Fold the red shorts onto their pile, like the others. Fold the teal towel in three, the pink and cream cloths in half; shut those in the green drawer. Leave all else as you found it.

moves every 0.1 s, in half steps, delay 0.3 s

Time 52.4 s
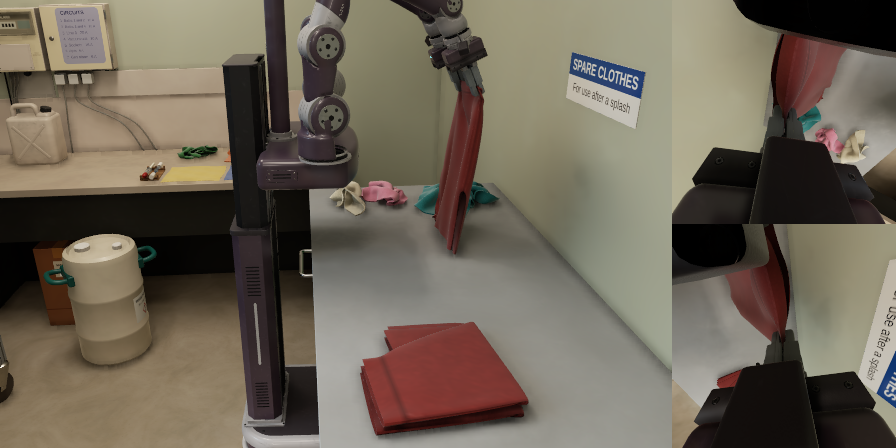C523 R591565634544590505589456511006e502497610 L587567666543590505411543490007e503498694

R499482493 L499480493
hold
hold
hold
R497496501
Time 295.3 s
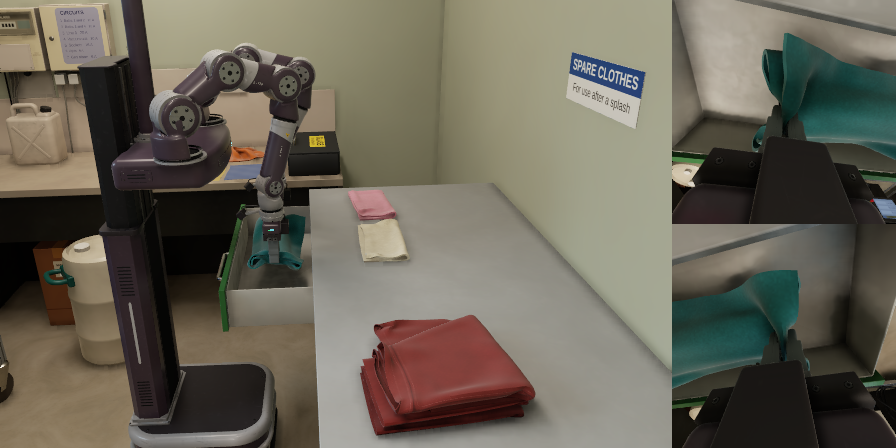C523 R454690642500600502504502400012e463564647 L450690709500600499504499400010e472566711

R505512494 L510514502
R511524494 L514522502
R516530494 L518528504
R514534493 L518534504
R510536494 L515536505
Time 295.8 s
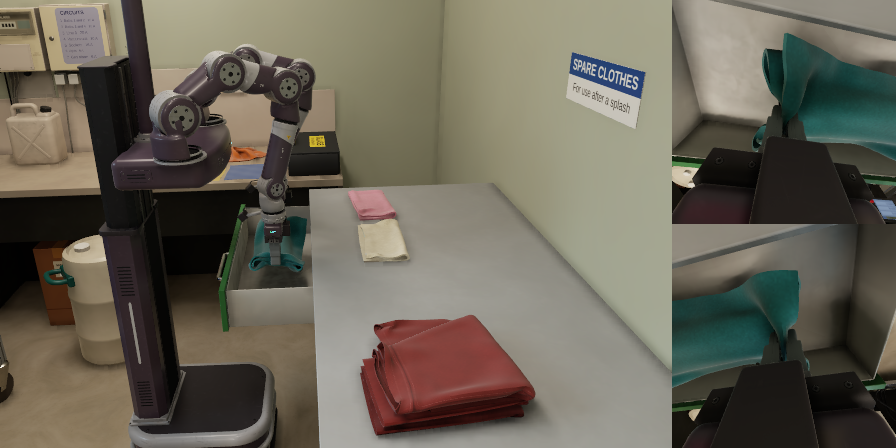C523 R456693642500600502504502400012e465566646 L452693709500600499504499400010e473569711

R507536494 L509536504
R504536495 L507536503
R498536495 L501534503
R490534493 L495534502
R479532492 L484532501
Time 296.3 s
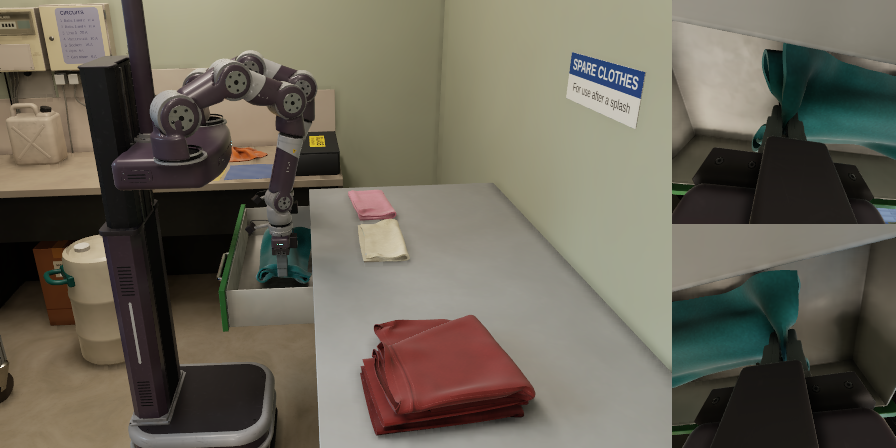C523 R460704643500600501504501400012e466576645 L456704709500600499504499400010e473578711

R470530493 L473530501
R468530492 L472528502
R470530493 L474528503
R477526493 L480524504
R481518493 L486518502
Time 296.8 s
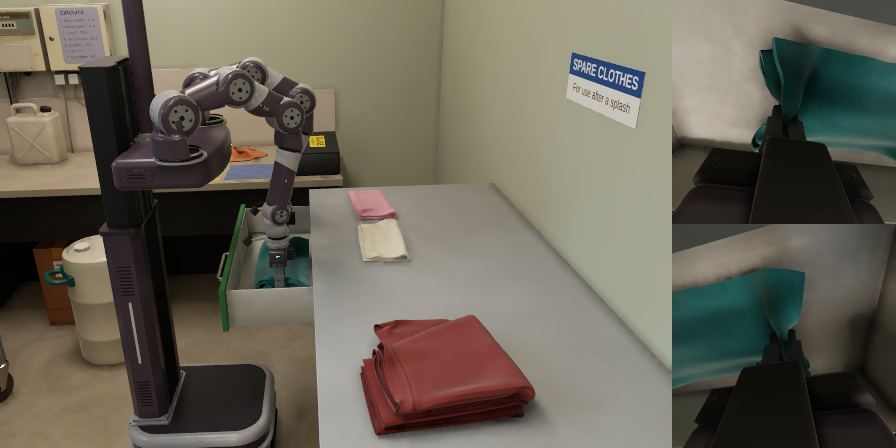C523 R455712642500600501504501400012e464586646 L452712709500600499504499400010e472588711

R487510494 L492508503
hold
hold
L496504503
hold
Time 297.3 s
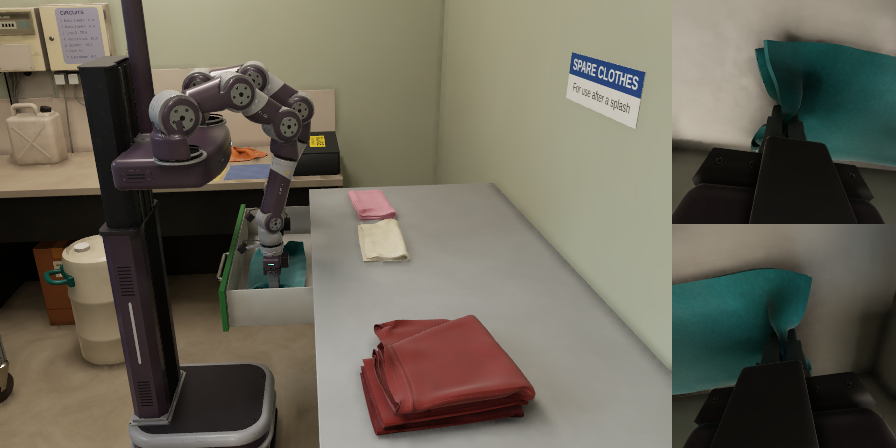C523 R452716642501600502504502400012e463590648 L449716709501600499504499400010e471593711

hold
R495496487496500503540 L496498509503500504540
R496490480496500503540 L494492517501500503540
R498490481498498499529 L498492519502500501524
R500492482 L499492517
R499494479498500499500 L499492517
R497496479 L499494517
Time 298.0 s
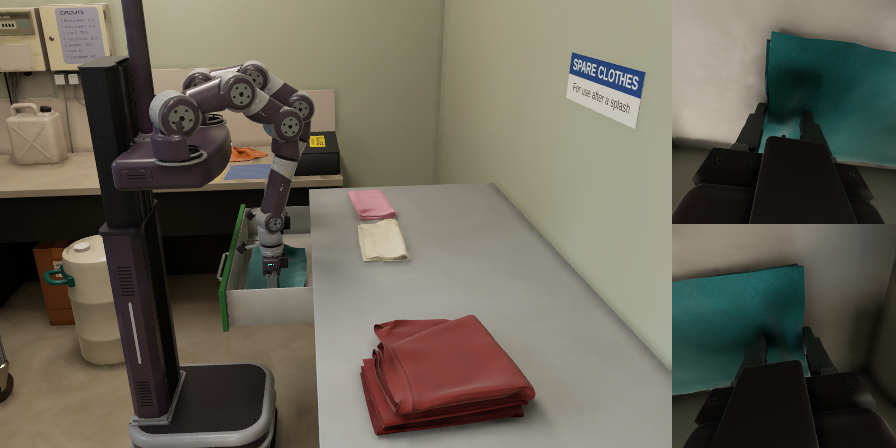C523 R452715639500600501505501400057e464589645 L449715712500600499504499400054e471592715

L497498512
R500498496
hold
hold
R498498486 L499498511
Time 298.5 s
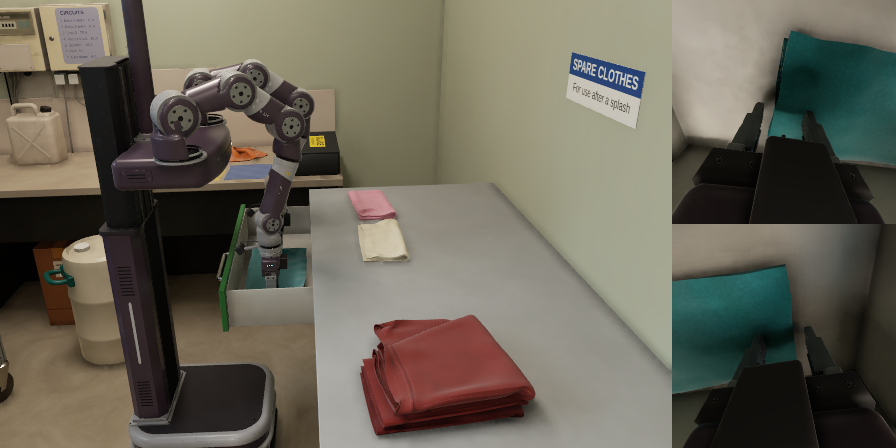C523 R452714636500600500505500400057e465589642 L448714715500600500504500400056e470591719

R499498473 L499496526
R500494467 L498494532
R500488467 L496488531
R499472473500500500500 L497470525
R498456481 L499454517
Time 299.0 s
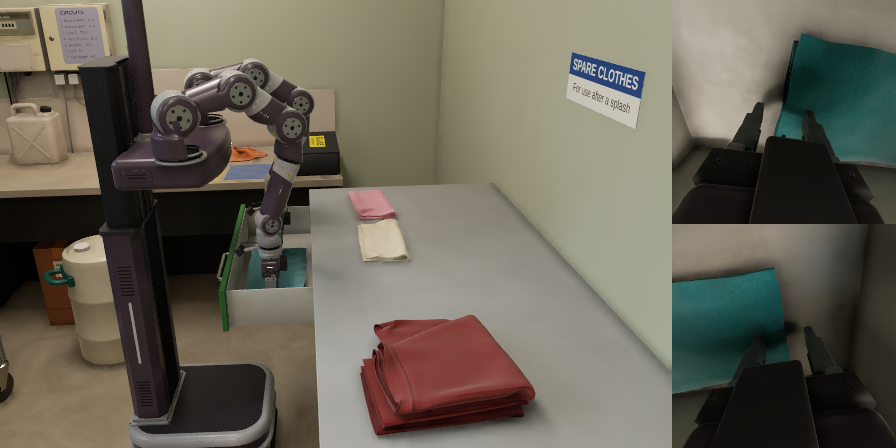C523 R452714631500600500505500400057e468589637 L448714720500600500504500400056e469590726

R498446490 L498448508
R500446496 L498446504500498500500
R499448497 L498446499
R498450499 L499448497
R498450504 L498450495
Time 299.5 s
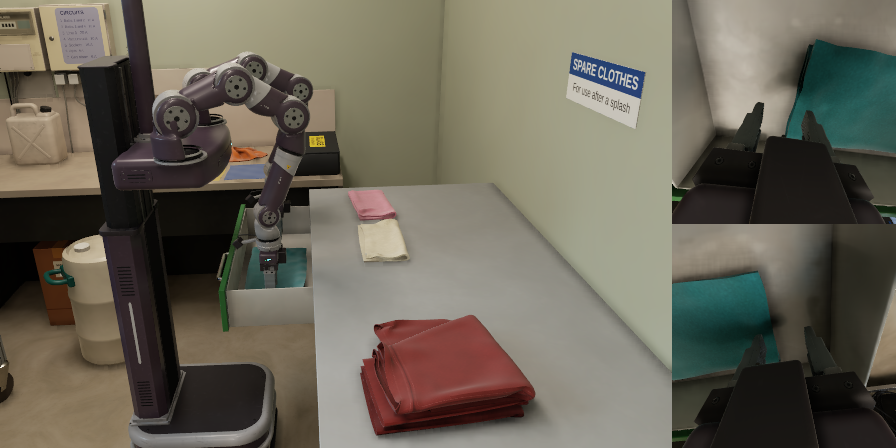C523 R453701627500600500505500400057e470578632 L448701724500600500505500400056e468579732

R497452505 L499452493
R497460505 L499460493
R497470505 L499470493
R498484504 L498484495
L499494497
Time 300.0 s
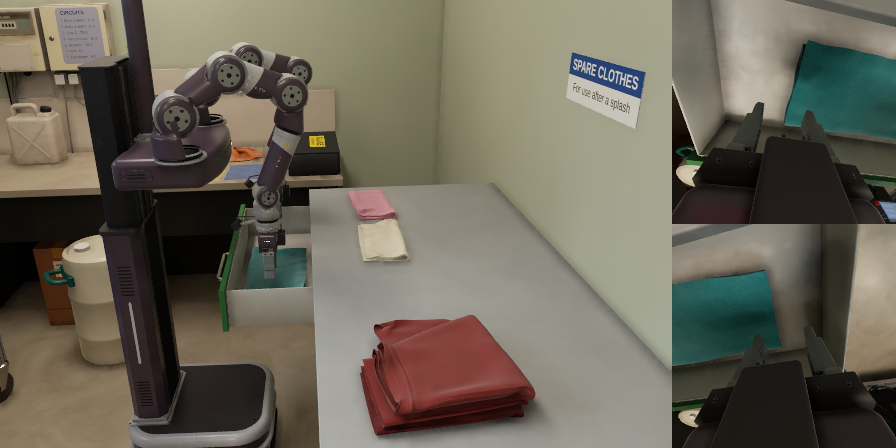C523 R453690628500600500505500400057e469565633 L448690723500600500505500400056e468566730

hold
hold
R503478499500500500496 L503478495500500500496
R507456499 L510456489
R516440499 L522440482500502500500
R525434498 L532432475
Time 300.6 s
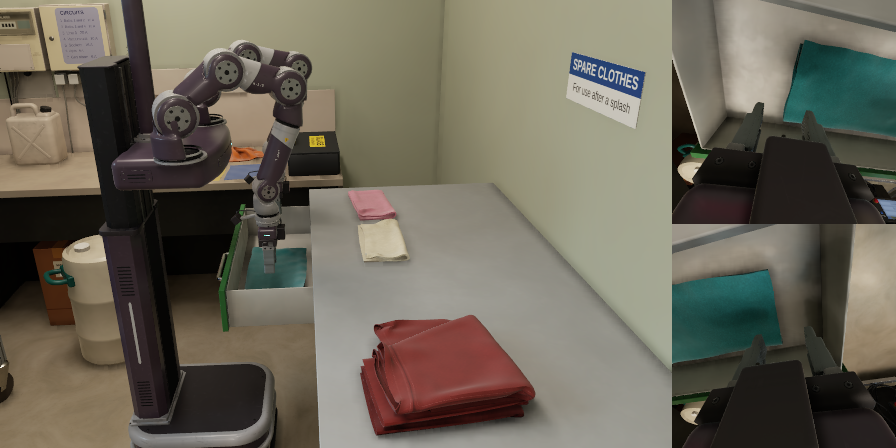C523 R453686628500600500505500400053e468561633 L449686722500600500505500400052e468562729

R537444497500502500500 L543442469
R547460498 L551458467
R560470499 L564470464
R571474500 L575474462
R579478497 L580478460500502500500
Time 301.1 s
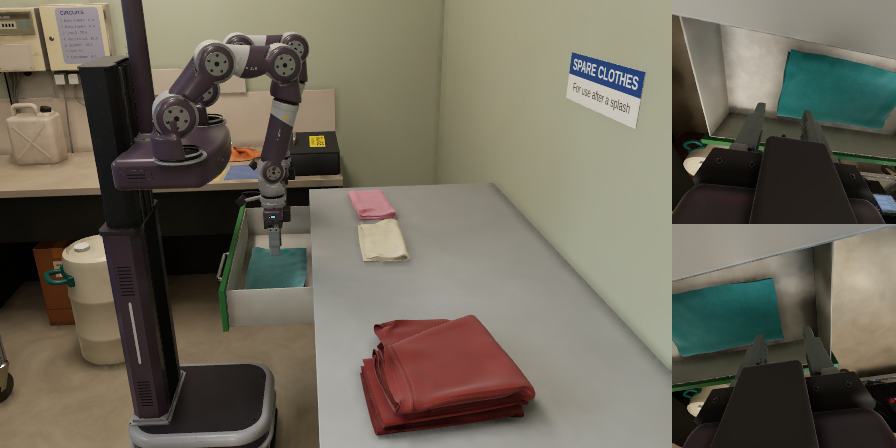C523 R460673628500600500504500400053e466545629 L457673717500600500504500400052e467545717

R580482498 L583482459
R580486498 L583488459
R578490499 L580490462
R576492498501502498500 L579492460499502497500
R573494499 L577492459
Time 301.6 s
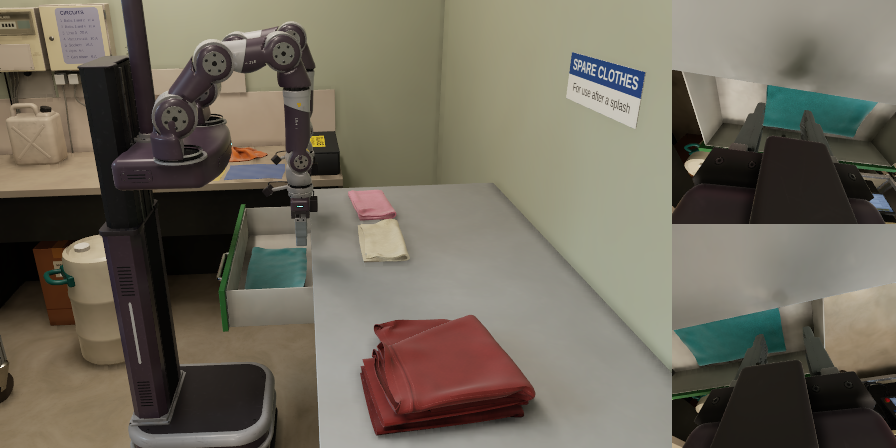C523 R480667628500600500504500400053e468541624 L478667706499600500503500400052e468541705

R573494499499500497500 L575494458
R573494499 L575494458499502497500
R573494499 L577496459
R575496500502500496500 L577496463
R575500500504500495500 L578500466495500496500
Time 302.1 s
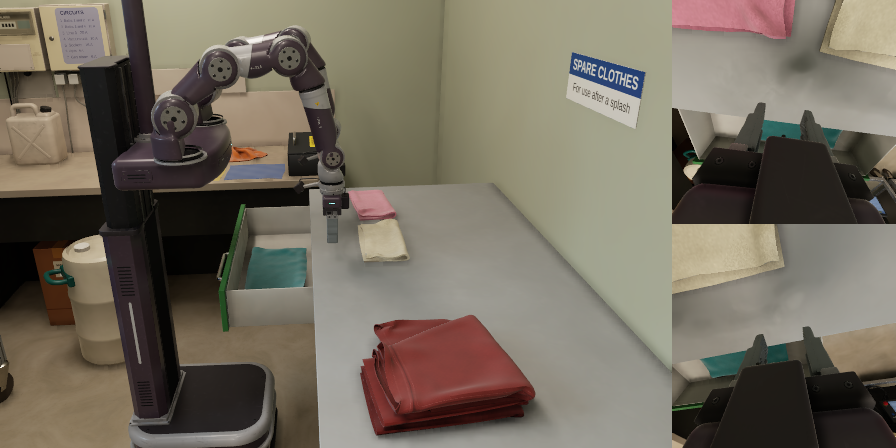C523 R501665628500600500503500400053e472545622 L499665695500600500502500400052e471545697

R578504499509500495500 L579504464492500494500
R578510499511500494500 L580510467490500493500
R575516500511500494500 L578516470487500494500
R563514498509500495500 L564516477489500495500
R545510499506500496500 L545512484491500496500
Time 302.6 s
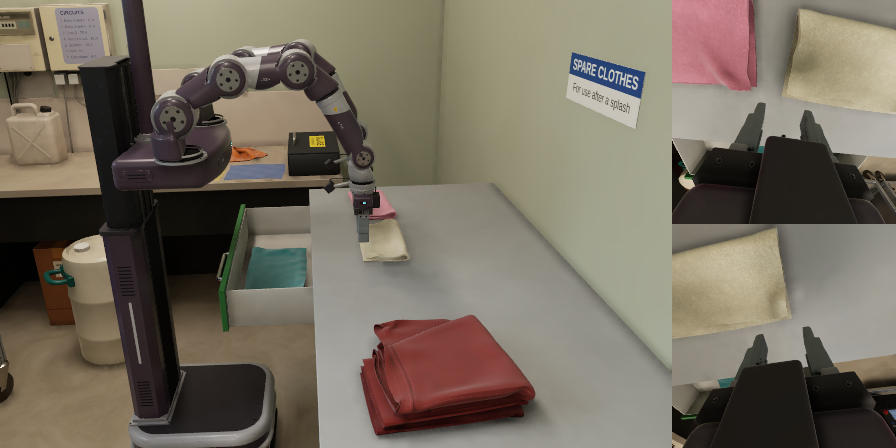C523 R524666628502600506503505400053e477555619 L523666684503600496502496400052e475557693

R522506499 L523504493
hold
hold
R497496501
hold
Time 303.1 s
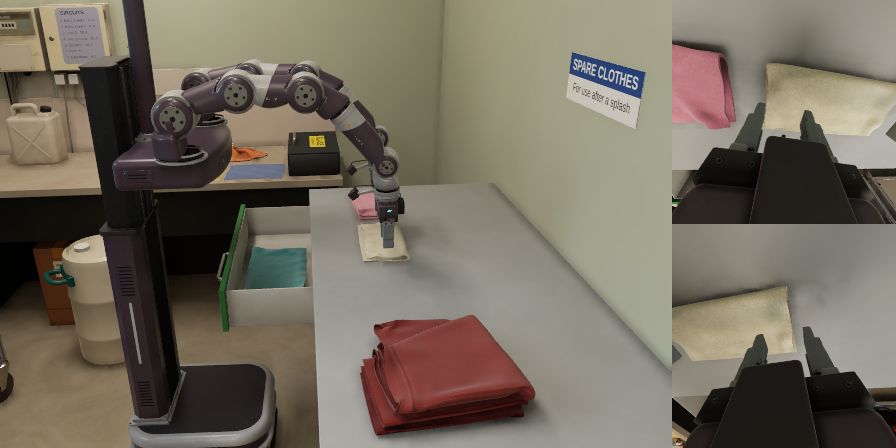C523 R534669627504599510504510401053e480564617 L534668680505599490501489401052e477567694

hold
L499500502
R497498501
hold
L497498501
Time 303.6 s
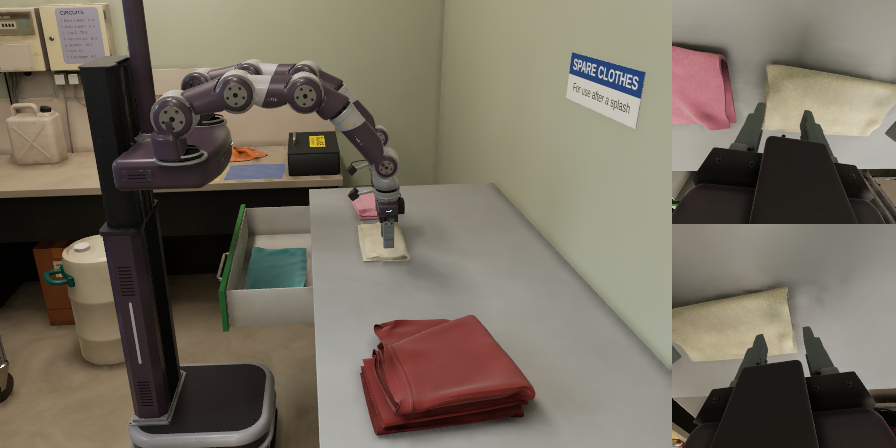C523 R534669627505599510503510401053e480564617 L534669680505599489501489401052e477567694

R497498501
hold
R496502503 L496502503
R496508505 L494508504
R496516509 L491516505
R495522511 L489524506
R496528509 L490528506
R495530506 L493530506
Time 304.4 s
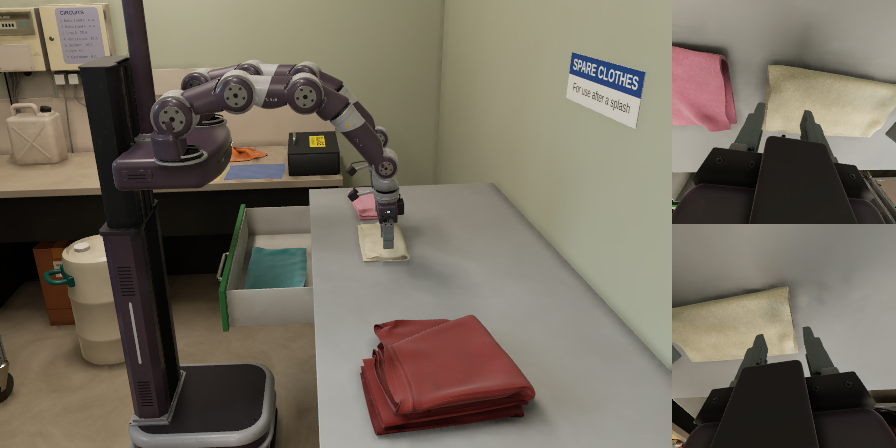C523 R534671629505599510503510401053e480566617 L533671681505599489501489401052e477569694

R496530503 L494530504
R497530501 L497530501
R497528501 L496528500
R497522501 L497520501
R499512502501498498500 L498512499
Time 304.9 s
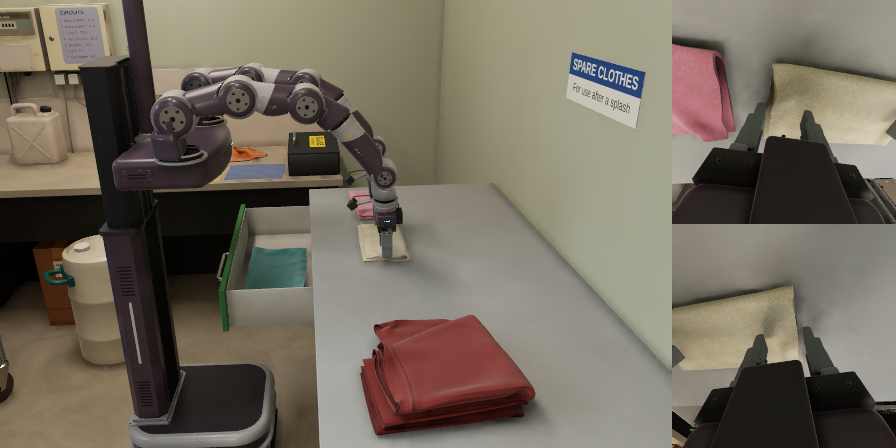C523 R533679630504599510503510401053e481574618 L532679682505599489501489401052e478576695

hold
hold
R498506504504500502492 L497508496497500501492
R498506508506500501500 L497508492494500499500
R499506513506500501492 L497508488492500498500
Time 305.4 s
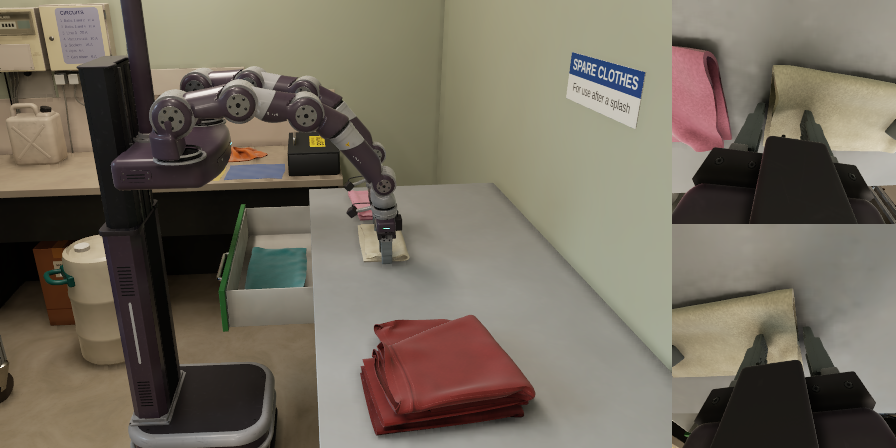C523 R533682630505599510504510401053e481577618 L532682682505599490501490401052e478579695

R498506514507500499492 L498508486492500498492
R497506512507500499492 L499510484491500500500
R498506510508500502500 L498508486493500501492
R498506508506500501492 L498510486
L498508490496500500492
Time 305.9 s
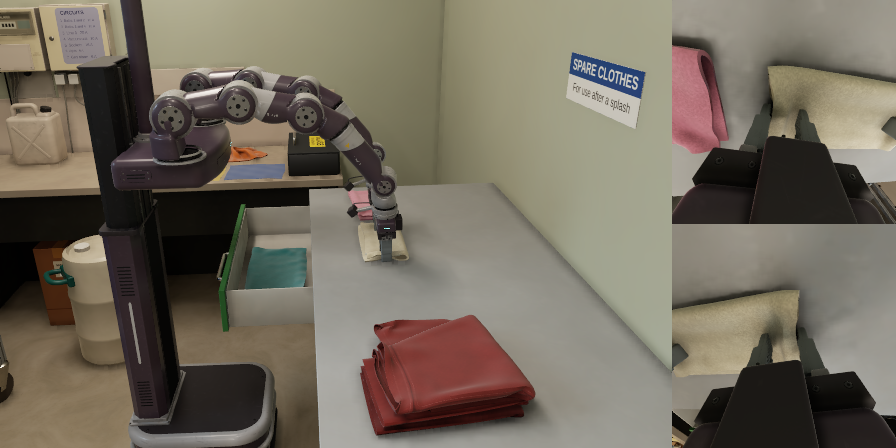C523 R533682632505599515504515401033e481577618 L532682681506599486501486401038e478578695

R496506503500500500492 L499508493
L499508497496500498492
R496506498500500500492 L499508497
R496506498 L497508501500500500492
R497506496500500500494 L497508501
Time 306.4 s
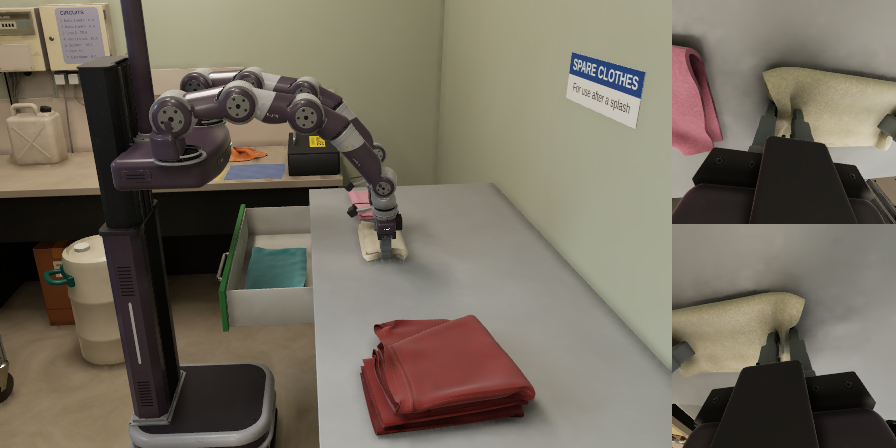C523 R534682633505598517504517402019e481577618 L532682679505598483501483401018e478579695

hold
hold
R495498496497500501493 L496498503503500499493
R495486496497500501493 L496486503
R494472495497500501495 L494472504502500501493
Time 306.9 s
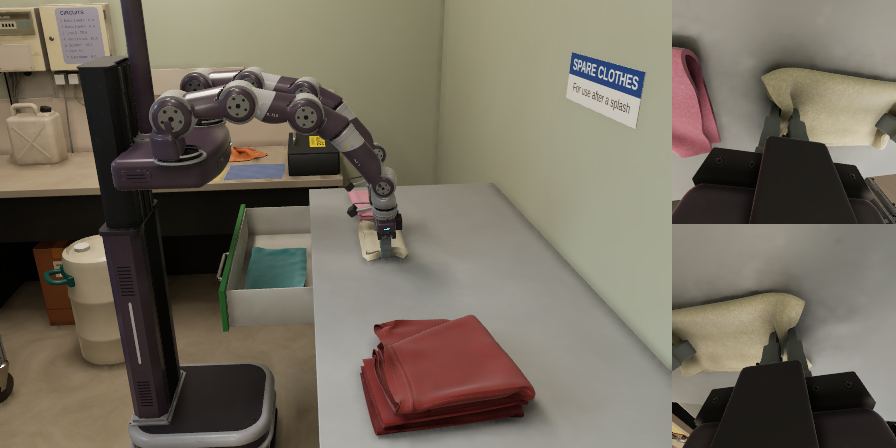C523 R534682634505598519504518402014e481577618 L532682679505598482501482402015e478579695

R492458494497500501495 L492456503502500501494
R485452495496500500495 L484452506504500500494
R477454498493500501500 L479452508508500502494
R471456500490500502500 L472456509507500503494
R467460500490500502500 L467460509507500503500
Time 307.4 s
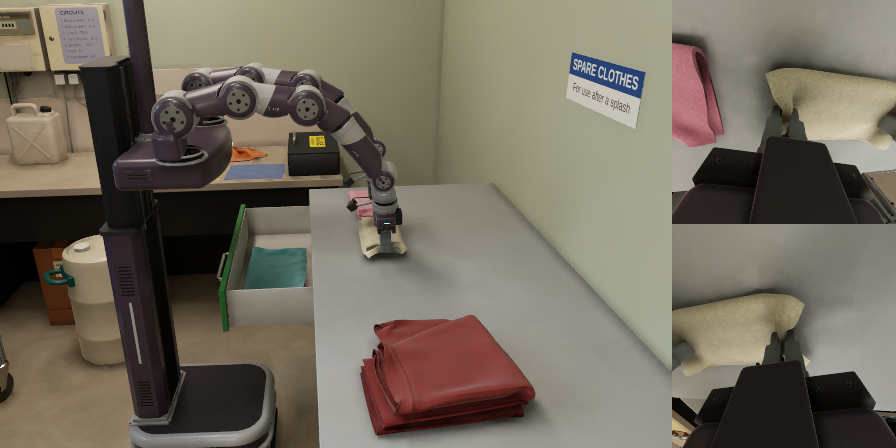C523 R532674633505598517504517402009e480568618 L531674679506598483501483401012e477569695

R469468501492500503500 L467468509508502502500
R474478499 L472478507508502502500
R484488497 L484488506
hold
hold
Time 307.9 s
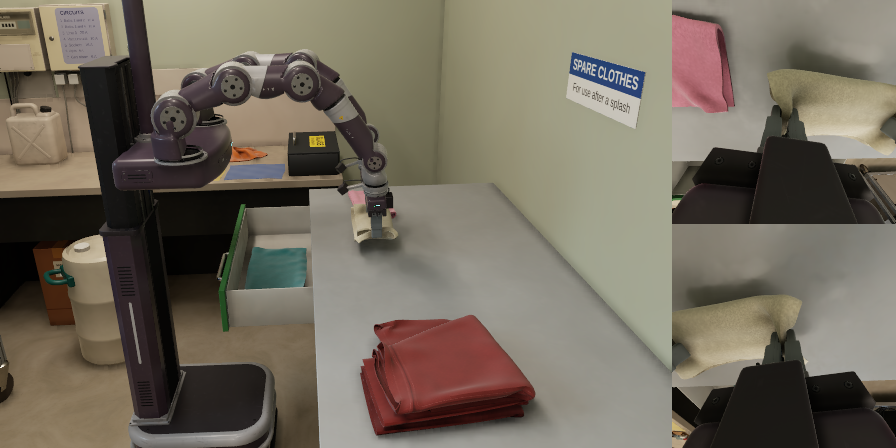C523 R526666634503599512504512401009e477556621 L524666680504599488501488401012e475557694

R497498496
R495498497496500500500 L494498504
R482498500 L481496507504500502500
R467496504494500499500 L465496512
R449496509491498500500 L448498517506498501500
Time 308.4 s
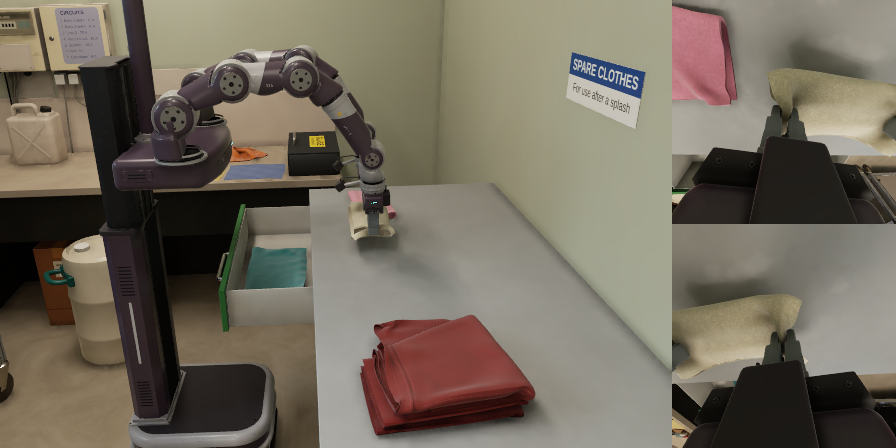C523 R525665634503599512504512401009e477555621 L523665680504599489501489401012e475556694

R435496511490498502500 L433498520510498502500
R428498513490500502500 L428496521510498502500
R427498514490500502500 L427496523510498502500
R427498514490498502500 L425498522510498502500
R427498514490498502500 L425500522510498502500
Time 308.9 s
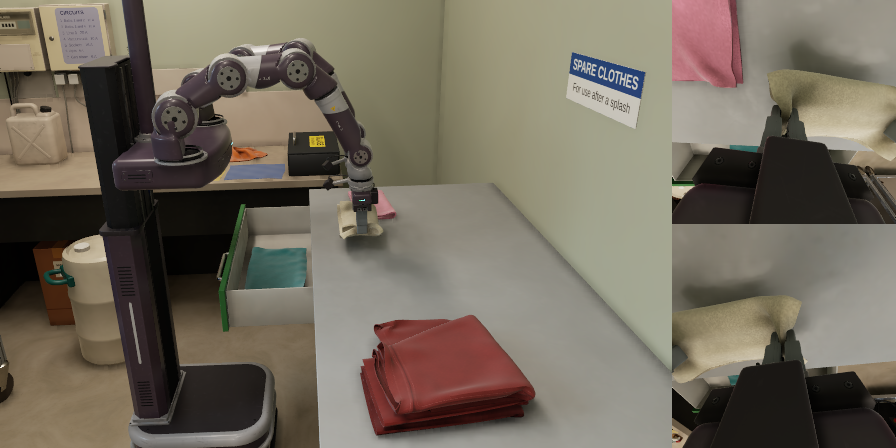C523 R511665638503600506504506400009e473548626 L510665683503600494503494400012e471548693

R427500514 L425500522
R424502515496500503500 L425500522505500504500
R424502515 L425502522
R427504514496500503500 L425504522
R427506514 L425506522
